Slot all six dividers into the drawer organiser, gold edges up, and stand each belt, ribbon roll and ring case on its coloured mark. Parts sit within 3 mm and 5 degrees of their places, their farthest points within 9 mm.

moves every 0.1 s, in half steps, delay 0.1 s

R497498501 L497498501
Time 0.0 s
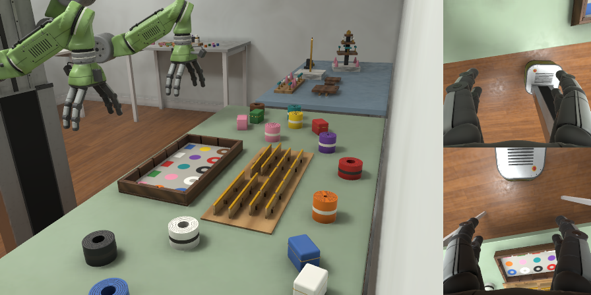C522 R412576497500600500556500583126t518426647i518574647m482574647r482426647e341541506 L469576577500600500444500417126t518574647i518426647m482426647r482574647e398541587

R497494501 L497494501
R497484501e500484500 L497482501e500484500
R498466499e500468500 L498466499e500468500
R498450499e500456500 L498450499e503456499
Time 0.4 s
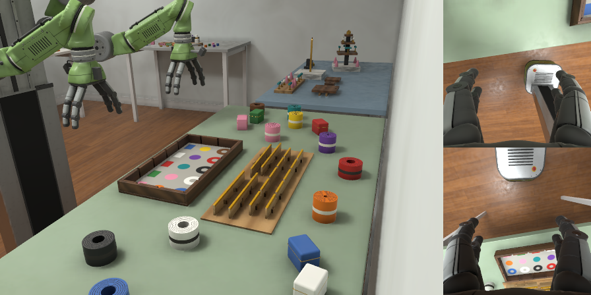C522 R412573498500600500556500583126t518426647i518574647m482574647r482426647e341538506 L469573577500600500444500417126t518574647i518426647m482426647r482574647e398537587

R497444501e500454500 L497444501e503452499
R497448501e500454500 L497446501e503452499
R497452501e500454500 L497450501e500454500
R498452499e500454500 L498452499e500454500
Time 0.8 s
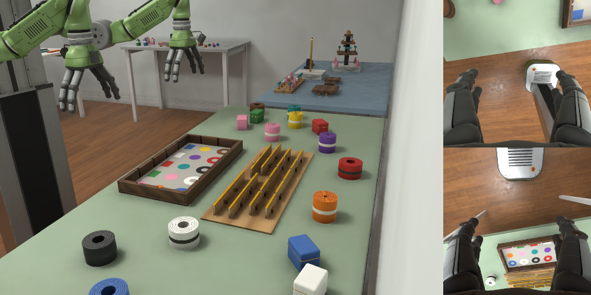C522 R412562498500600500556500583126t518426647i518574647m482574647r482426647e341528506 L469562577500600500444500417126t518574647i518426647m482426647r482574647e398527587

R498450499e500454500 L498452499e500452500
R497452501e500454500 L497454501e500452500
R497462501e500460500 L497462501e497458501
R497478501e500476500 L497478501e497474501
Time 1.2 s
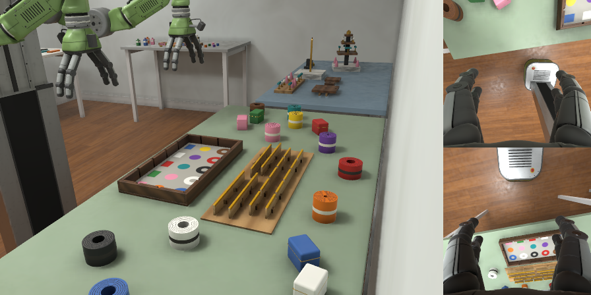C522 R412553497500600500556500583126t518426647i518574647m482574647r482426647e341518506 L469553577500600500444500417126t518574647i518426647m482426647r482574647e398518587

hold
hold
R498500499 Lt500499500i500501500m500501500r500499500
R499504497500494500500t500506500i500494500m500494500r500506500 L497496501500506500500t500494500i500506500m500506500r500494500
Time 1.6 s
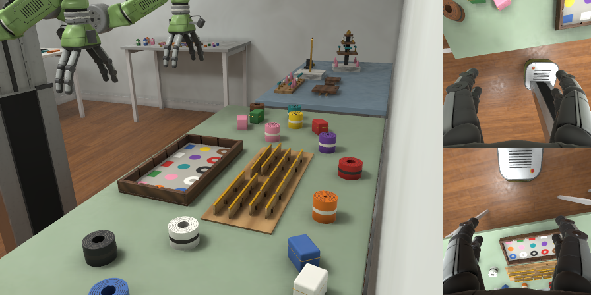C522 R413552497500600500556500583126t518426647i518574647m482574647r482426647e341517506 L469553577500600500444500417126t518574647i518426647m482426647r482574647e398517587

R501512494500488500500t500512500i500489500m500489500r500511500 L497496501500514500500t500488500i500512500m500512500r500488500
R506522490500478500500i500489500m500489500r500511500 L497498501500524500500t500489500i500512500m500512500r500488500
R511530485501468498500t500509499i500489499m500489499r500511499 L498498499500532500500t500491500i500511500m500511500r500489500
R515534483501462498500t500506500i500489500m500489500r500511500 L497498501500538500500t500494500i500511500m500511500r500489500
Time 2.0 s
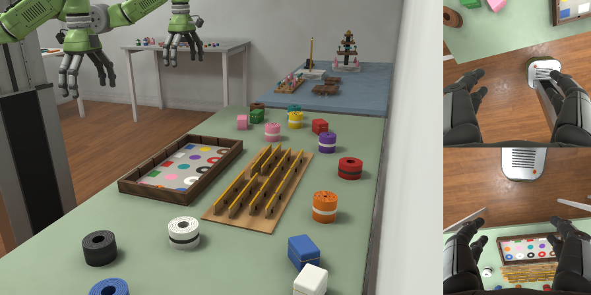C522 R414557495500600500543500590107t518439647i518561647m482561647r482439647e343520505 L469552577500600500432500427106t518561647i518439647m482439647r482561647e398517587

R514536480498462499500t500505500i500489500m500489500r500511500 L498498499500540500500t500495500i500511500m500511500r500489500
R513536482498462499500t500506500i500488500m500488500r500512500 L497500501500540500500t500495500i500511500m500511500r500489500
R513536482500462500500t500507500i500489500m500489500r500511500 L497500501500538500500t500493500i500511500m500511500r500489500
R513536482501462498500t500508500i500489500m500489500r500511500 L497498501500538500500t500492500i500511500m500511500r500489500
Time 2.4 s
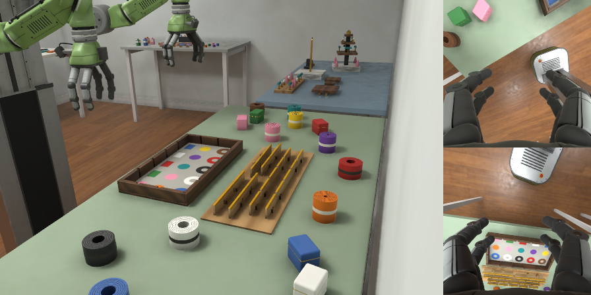C522 R417564492499600500517500599086t518446647i518548647m482548647r482453647e345524504 L469553577500600500414500448086t518554647i518452647m482452647r482548647e398518587

R514536480499462497500t500508500i500488500m500488500r500512500 L497498501500538500500t500492500i500511500m500511500r500489500
R513536482499464497500t500508500i500488500m500488500r500512500 L497498501500540500500t500491500i500512500m500512500r500488500
R516536481500464500500t500509500i500488500m500488500r500512500 L496498500500540500500t500491500i500512500m500512500r500488500
R516536481500462500500t500509500i500488500m500488500r500512500 L497498501500538500500t500491500i500512500m500512500r500488500
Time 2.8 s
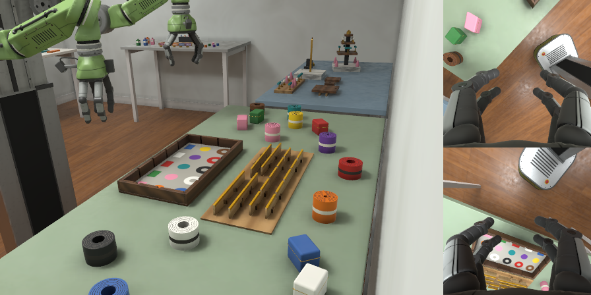C522 R421572488500600500490500600063t518456647i518534647m482534647r482466647e347527503 L469552577500600500403500474062t518543647i518466647m482466647r482534647e398517587

R513536482498462499500t500510500i500493500m500493500r500507500 L498498499500538500500t500491500i500512500m500512500r500488500
R513538482499462497500t500512500i500494500m500494500r500506500 L498498499500538500500t500488500i500513500m500513500r500487500
R513536482499462497500t500512500i500496500m500496500r500504500 L497498501498540499500t500488500i500513500m500513500r500487500
R514536480501462498500t500502499i500497499m500497499r500503499 L497498501500538500500t500487500i500512500m500512500r500488500
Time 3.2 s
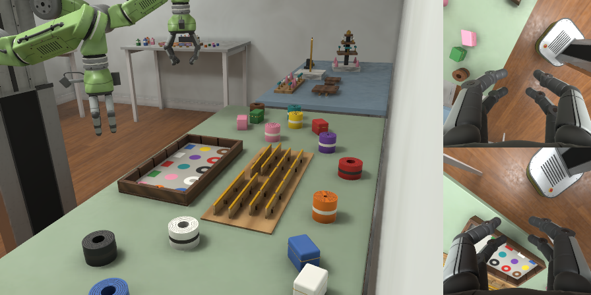C522 R424580484500600500464500593041t518470647i518526647m482526647r482474647e350529502 L469552577500600500400500501034t518530647i518480647m482480647r482520647e398518587

R513536482500462500500t500509497i500484495m500484495r500516495 L497500501500536500500t500487500i500506500m500506500r500494500
R513536482498464499500t500503500i500499500m500499500r500501500 L498498499500528500500t500487499i500505499m500505499r500495499
R512534484499466497500e511500493 L497498501500520500500t500496499i500507498m500507498r500493498
R508526486499472497500t500499501i500503501m500503501r500497501 L497498501t500487494i500522490m500522490r500478490
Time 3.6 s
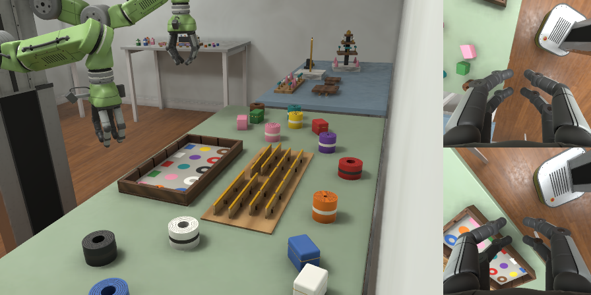C522 R427588480500600500441499581030t518475646i518521646m482521646r482479646e353530500 L469552577500600500402500522012t518516646i518488646m482488646r482512646e398517587

R506516490499482497500t500501501i500503501m500503501r500497501 Lt500496500i500501500m500501500r500499500
R500508496500490500500 Lt500490497i500510495m500511495r500489495
Lt500504502i500490504m500494502r500506502
Rt500501500 Lt500503501i500494502m500496501r500504501
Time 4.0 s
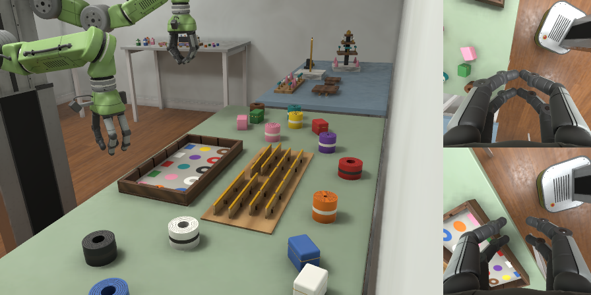C522 R428590479500600501434499575032t518476647i518523647m482523647r482477647e354530500 L469552577500600500403500523000t518510645i518496643m482494644r482506645e398517587

Ri500501500m500501500r500499500 Lt500502502i500492503m500494502r500506502
hold
Lm500498501r500502501
L496498500
R496498500 L496496500
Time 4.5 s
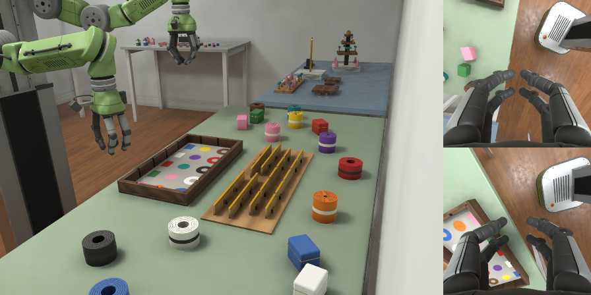C522 R428590479500600501434500575032t518476647i518524647m482524647r482476647e354530500 L469552577500600500403499523007t518512646i518488646m482488646r482512647e398517587

L496496500
hold
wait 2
B502499501
B506498504
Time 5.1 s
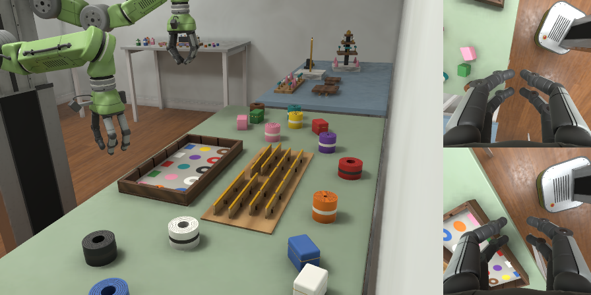C522 R428590479500600501434500575032t518476647i518524647m482524647r482476647e354530500 L469552577500600500403500523007t518512646i518488646m482488647r482512647e398517587

B514495509
L499500497 B522493514
B530490518
B536488522
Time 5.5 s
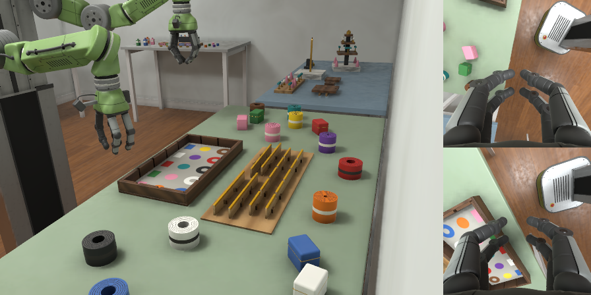C522 R434589477500600500432500573032t518476647i518524647m482524647r482476647e361530494 L472552577500600500402500520007t518512646i518488646m482488647r482512647e402517583

B542486526
B547484530
B552483533
B556482536
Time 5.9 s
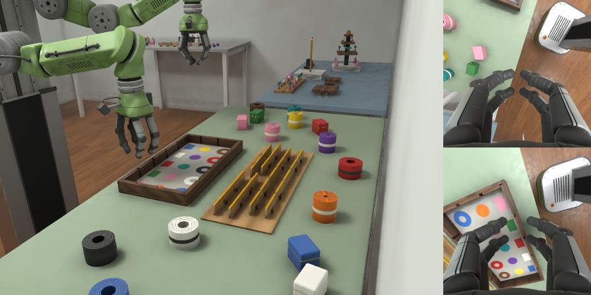C522 R452590469500600500426500568032t518476647i518524647m482524647r482476647e379530480 L482552571500600500401500513007t518512646i518488646m482488647r482512647e412517572

B559482537
B560481538
B561480538
B561480539
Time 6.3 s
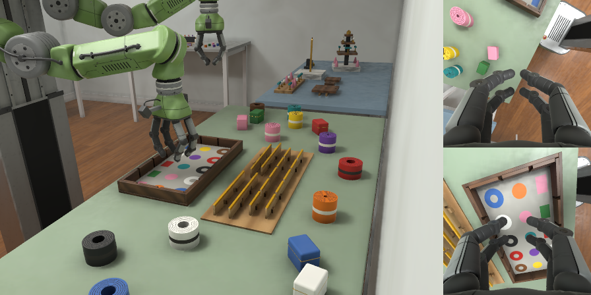C522 R477590462500600501420500559032t518476647i518524647m482524647r482476647e404530465 L496552567500600500400500502007t518512646i518488646m482488647r482512647e427517561

B561481538
B559482537
B555482534
B550483532
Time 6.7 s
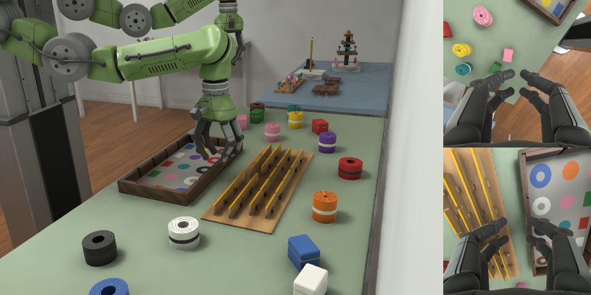C522 R503590458500600501414499551032t518476647i518524647m482524647r482476647e429530453 L511552564500600500400500491007t518512646i518488646m482488647r482512647e442517550

B546485529
B541487526
B534488521
B527490517
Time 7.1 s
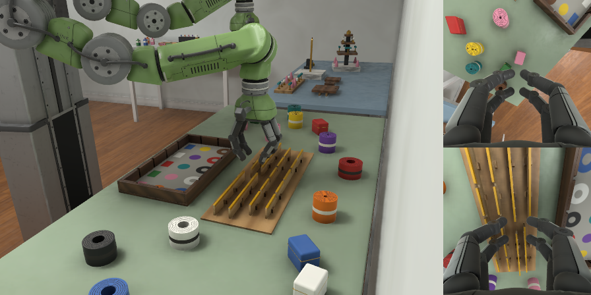C522 R523590456500600501410499543032t518476647i518524647m482524647r482476647e448530446 L522552563499600500401499483007t518512646i518488646m482488647r482512647e453517544

B520493513
B512496508
hold
hold
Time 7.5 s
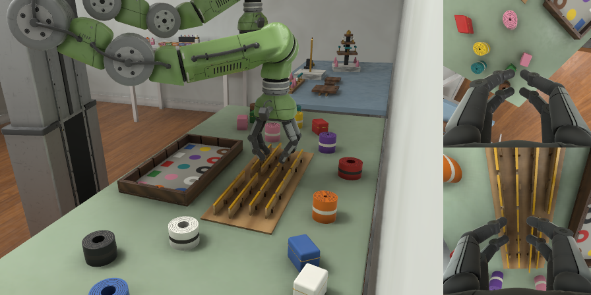C522 R531590456499600501409499541032t518476647i518524647m482524647r482476647e454530444 L527552563499600500402499480007t518512646i518488646m482488647r482512647e457517542

R495500501t500501500i500499500m500499500r500501500 L495498501 B500500500
R497518501t500506500i500495500m500495500r500505500 L501500498500506500500
R502540501 L507502495500512500500
R504556500t500506500i500495500m500495500r500505500 L510502494500522500500
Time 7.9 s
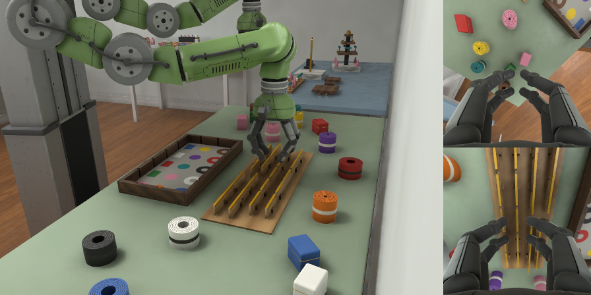C522 R530592457500600500409500541027t518479647i518522647m482522647r482478647e455531444 L526552563500600500402500483007t518512646i518488646m482488647r482512647e458517542

R501558498t500506500i500495500m500495500r500505500 L504500498500530500500
R498540499t500506500i500495500m500495500r500505500 L497498498500534500500
R496520500t500506500i500495500m500495500r500505500 L493498500500536500500
Rt500506500i500495500m500495500r500505500 L493498500500538500500
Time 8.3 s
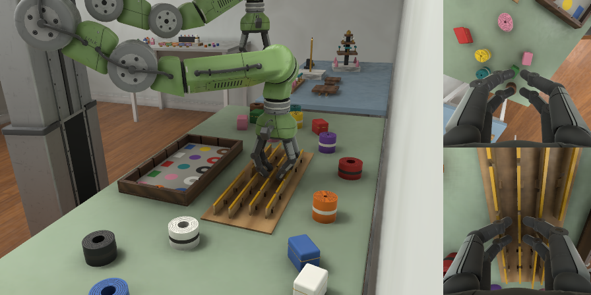C522 R531602457499600500409499540014t518487647i518516647m482516647r482485647e455534445 L528553562499600500400499503007t518512646i518488646m482488647r482512647e459517542

R496502500t500506500i500495500m500495500r500505500 L496498500500538500500
Rt500506500i500495500m500495500r500505500 L499500497500536500500
Rt500505500i500495500m500495500r500505500 L501500498500534500500
Rt500501500i500494500m500494500r500505500 L500500500500526500500
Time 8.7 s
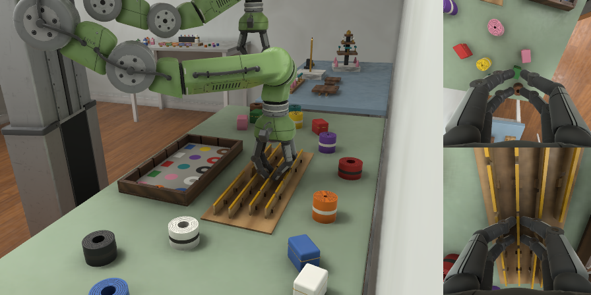C522 R531603457500600500409500541002t518493647i518511647m482511647r482490647e455534445 L527553562499600500404499529007t518512646i518488646m482488647r482512647e459517542

R498496499i500500499m500499500r500505500 L497498501500516500500
R497488498t500509496i500489495m500489495r500509496 L497498498500508500500
R496476500t500523488i500471483m500471483r500527484 L497498498
R488456505t500532478i500458468m500458467r500540468
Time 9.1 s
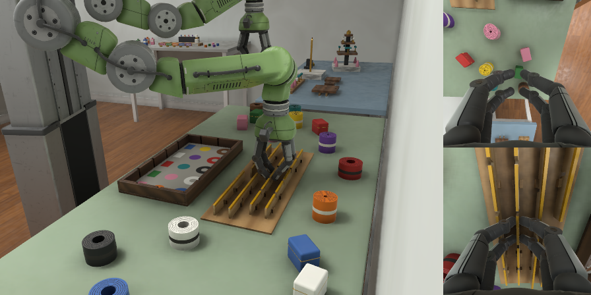C522 R531601457500600500409500540000t518494647i518510647m482509647r482494647e455533444 L527553563499600500408499540007t518512646i518488646m482488647r482512647e459517542

R476446509t500534475i500455464m500455463r500541465
R455458518m500456465
R434480526t500532477m500457466r500540467
R414494536
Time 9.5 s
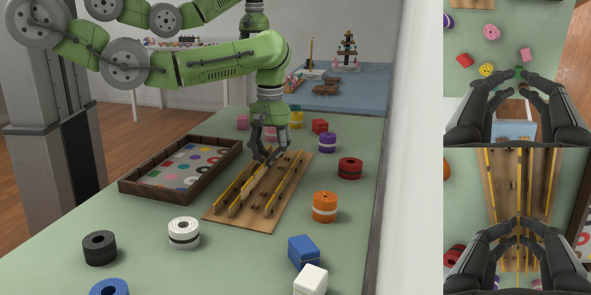C522 R525593459500600500409500541000t519496646i518509646m482508646r482495645e447532444 L528553563499600500408499540007t518512646i518488646m482488647r482512647e459517542

R403498543
R398500545
R398500545
R398500545
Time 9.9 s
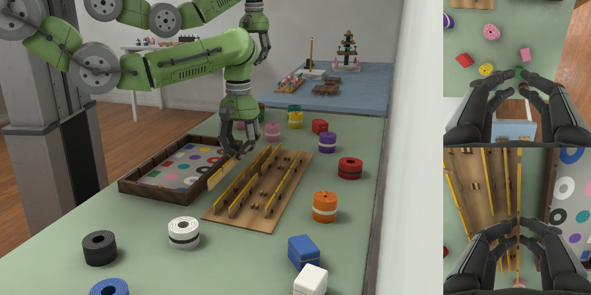C522 R505592468501600500409500541000t519496646i518509646m482508646r482495645e431534442 L527553563499600500408499540007t518512646i518488646m482488647r482512647e459517542

R398500545
R408502539500500500500
R421502533e462494471
R445504523e478496478
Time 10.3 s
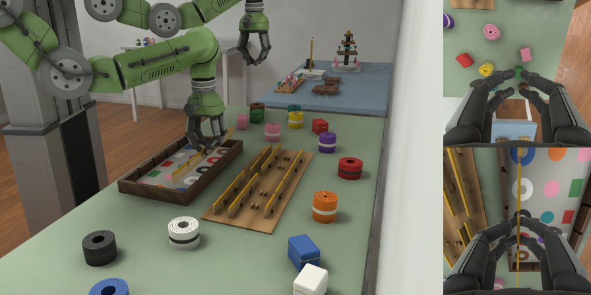C522 R486592477501600499409501541000t519496646i518509646m482508646r482495645e419534435 L527553563499600500408499540007t518512646i518488646m482488647r482512647e459517542

R466506515e489498487
R483506506e496502495
R494502503e498500499
Re500500500
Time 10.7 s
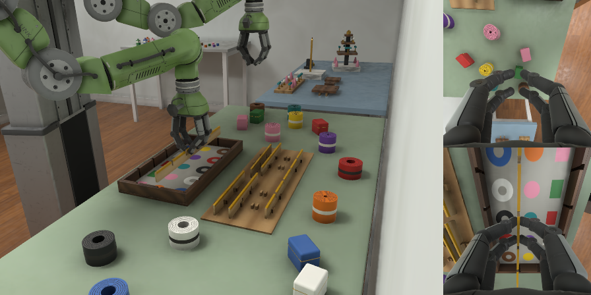C522 R480593479501600500409501541000t519496646i518509646m482508646r482495645e418533433 L527552562499600500408499540007t518512646i518488646m482488647r482512647e459517542

hold
R498502499
R497508501500498500500
R499516502500494500500
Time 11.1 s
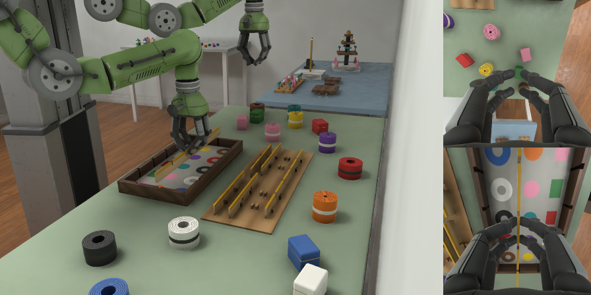C522 R480594480501600500408501540000t519496646i518509646m482508646r482495645e418534433 L527553563499600500408499540007t518512646i518488646m482488647r482512647e459517542

R501526503
R500532500
R498534499
R497534501i500455464r500539469
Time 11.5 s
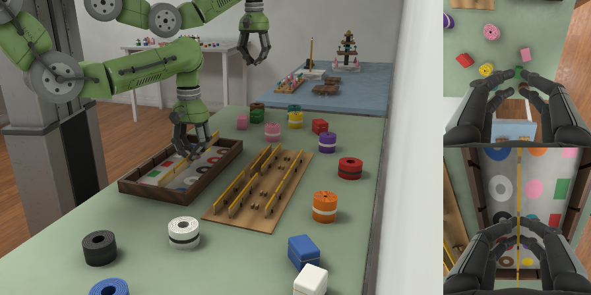C522 R480599480501600500408501538000t519496646i518509646m482508646r482495645e418535434 L527552562499600500408499540007t518512646i518488646m482488647r482512647e459517542

R497532501498500499500
R499528502i500455465m500457466r500540468
hold
hold
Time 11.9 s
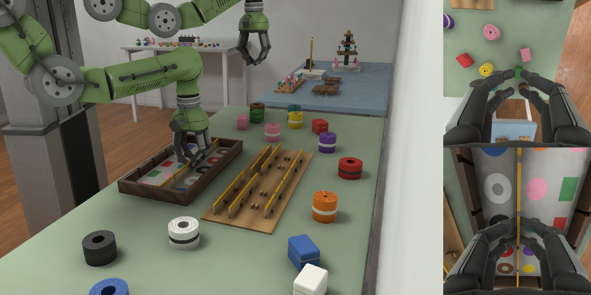C522 R480603480501600499408501538000t519496646i518509646m482508646r482495645e418536434 L527552562499600500408499540007t518512646i518488646m482488647r482512647e459517542

hold
R498504499t500525483i500464476m500465476r500533477
R498502499t500509495i500486494m500486494r500513494
R500502500t500499500i500500501m500500501r500500501
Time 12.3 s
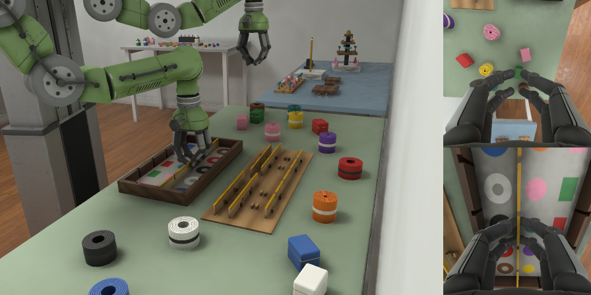C522 R480603480501600499408501538000t519496646i518509646m482508646r482495645e418536434 L527552562499600500408499540007t518512646i518488646m482488647r482512647e459517542

Rt500499500i500501500m500501500r500499500
R498502499t500499500i500501500m500501500r500499500
R498496499t500498500i500501499m500501499r500499499
R498474499t500493499i500505499m500505499r500495499
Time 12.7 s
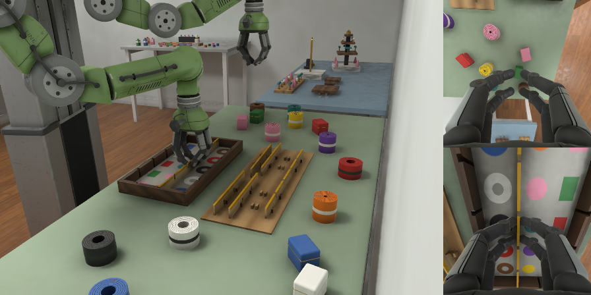C522 R480603480501600499408501538003t519493646i518512647m482511647r482492646e418536434 L527553563499600500408499540007t518512646i518488646m482488647r482512647e459517542

R503456499t500485500i500512500m500512500r500487500
R516458493t500484500i500515500m500515500r500483501
R531474483i500510500m500510500r500488501
R557488473i500503500m500504500
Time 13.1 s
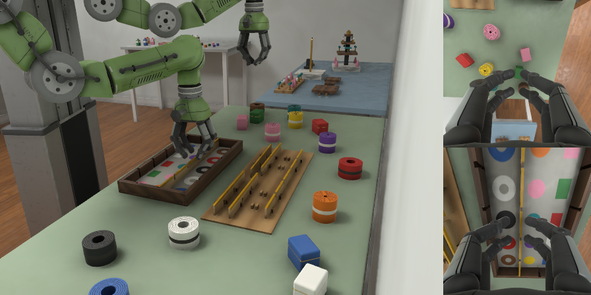C522 R483596478501600500408501538032t519477646i518524646m482523646r482478646e419535435 L527552563499600500408499540007t518512646i518488646m482488647r482512647e459517542

R579496463
R598498455500502500500
R605498450
R608498449500502500500
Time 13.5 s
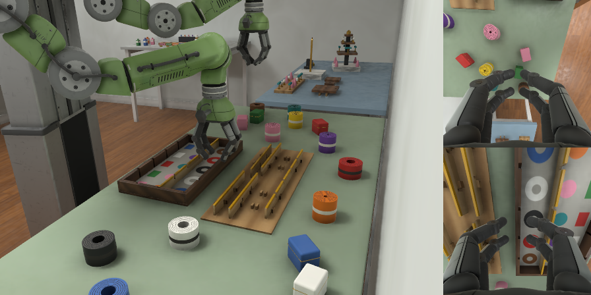C522 R502595470500600500408500539032t519476646i518524646m482524646r482477646e430535441 L527553563499600500408499540007t518512646i518488646m482488647r482512647e459517542

R608498449
R608498449
R605498450499502497500
R596498454
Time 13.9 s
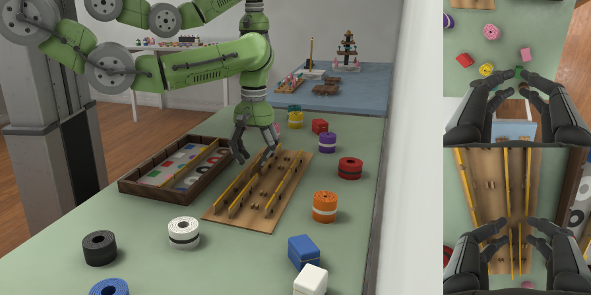C522 R524595460499600500408499540032t519476646i518524646m482524646r482477646e449533444 L527553563499600500408499540007t518512646i518488646m482488647r482512647e459517542

R583498460
R560500472
R537498484e538486499
R514498492500502500500e517490498
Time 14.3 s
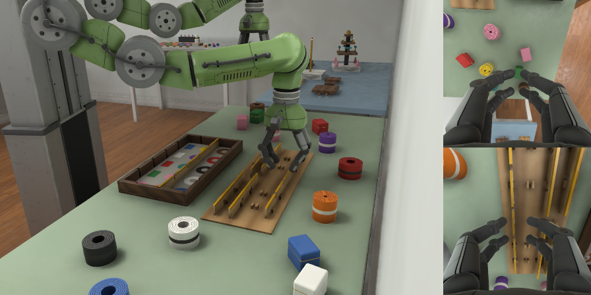C522 R538595454500600500408500540032t519476646i518524646m482524646r482477646e461530444 L528553562499600500408499540007t518512646i518488646m482488647r482512647e459517542

R502498497e507496500
Re500500500
hold
R498500499t500502500i500498500m500498500r500502500
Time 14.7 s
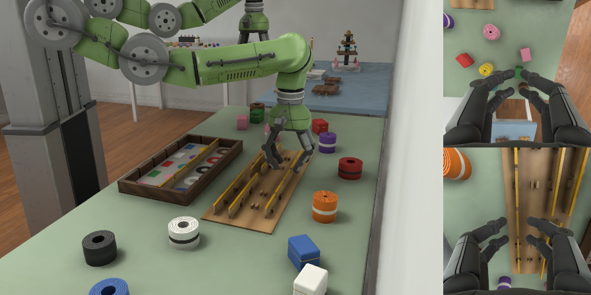C522 R538595453500600500409500541032t519476646i518524646m482524646r482477646e462530444 L527553563499600500408499540007t518512646i518488646m482488647r482512647e459517542

R497510501t500504500i500495500m500496500r500504500
R496518500
R496526500t500504500i500495500m500496500r500504500
R496530500t500504500i500495500m500496500r500504500
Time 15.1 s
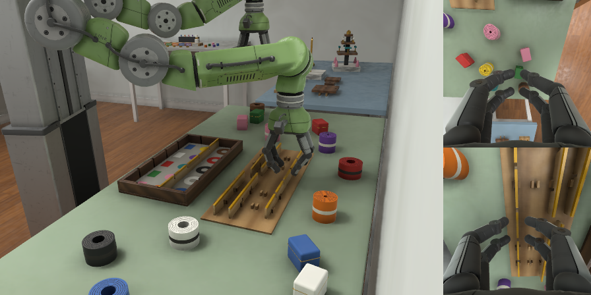C522 R538599453499600500409499541024t519480646i518519646m482520646r482480646e462531444 L528553563499600500408499540007t518512646i518488646m482488647r482512647e459517542

R497524501t500504500i500495500m500496500r500504500
R497516501t500504500i500495500m500496500r500504500
Rt500504500i500495500m500496500r500504500
R497502498t500504500i500495500m500496500r500504500
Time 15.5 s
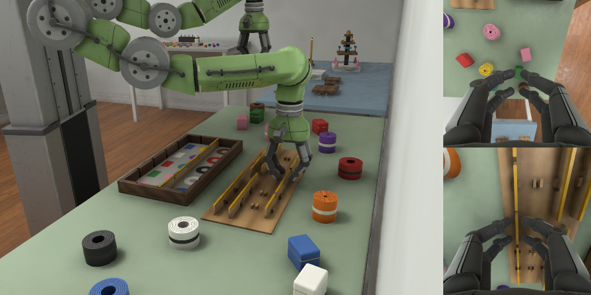C522 R538603454499600500409499541013t519485646i518514646m482516646r482485646e462532444 L527553563499600500408499540007t518512646i518488646m482488647r482512647e459517542

Rt500504500i500495500m500496500r500504500
Rt500504500i500495500m500496500r500504500
Rt500504500i500495500m500496500r500504500
R498498499t500504500i500495500m500496500r500504500
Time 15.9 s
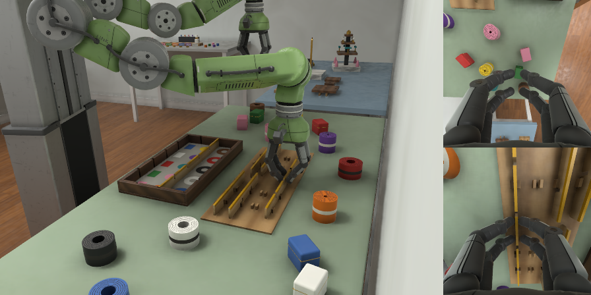C522 R538603453500600500409499541003t519490646i518508647m482511646r482489646e462532444 L527553563499600500408499540007t518512646i518488646m482488647r482512647e459517542

R498494499t500504500i500498500m500496500r500504500
R497486501t500499500i500500499m500496500r500504500
R491464504i500500499m500495500r500499500
R479446509t500512494i500480490m500483491r500517491
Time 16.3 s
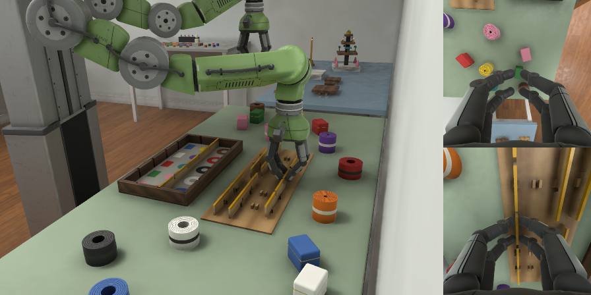C522 R537600454500600500409500541003t519490647i518509647m482508647r482491647e461531444 L528553563499600500408499540007t518512646i518488646m482488647r482512647e459517542

R458450517t500526486i500464477m500467478r500534478
R437470526t500534478i500455464m500458464r500545464
R415486534500500500500m500459466r500544465
R401496542r500543466
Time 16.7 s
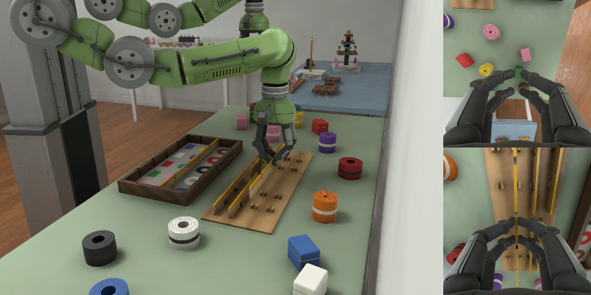C522 R526592459501600500409500541000t519493646i518506646m482505645r482492646e450532444 L527553563499600500408499540007t518512646i518488646m482488647r482512647e459517542

R395500545
R395500545
R397500546
R397502546
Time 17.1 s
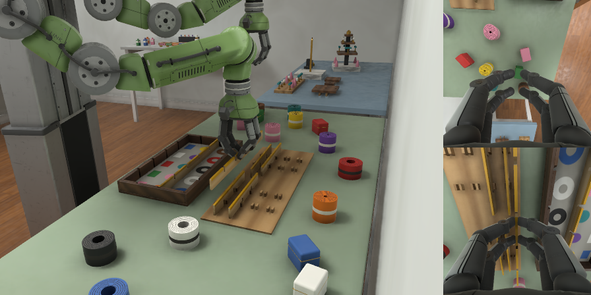C522 R505592468501600500409501541000t519493646i518506646m482505645r482492646e432534442 L527553563499600500408499540007t518512646i518488646m482488647r482512647e459517542

R395502545
R393502544
R394500547500500500500
R397500546
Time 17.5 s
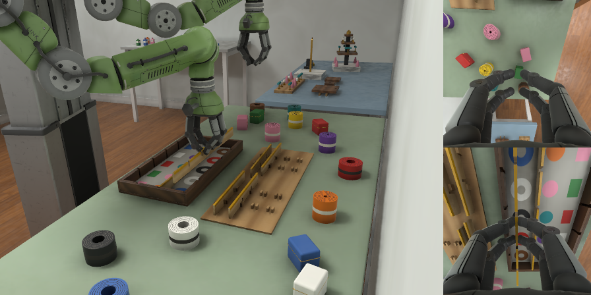C522 R484592478501600500409501541000t519493646i518506646m482505645r482492646e419534435 L527553563499600500408499540007t518512646i518488646m482488647r482512647e459517542

R407502541
R420502534
R442506524
R463508516
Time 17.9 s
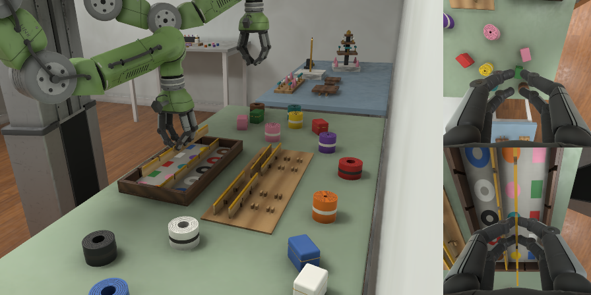C522 R468592485502600499409502541000t519493646i518506646m482505645r482492646e416534428 L527552562499600500408499540007t518512646i518488646m482488647r482512647e459517542

R483506509
R494502503
hold
Ri500456464m500460468
R498500499
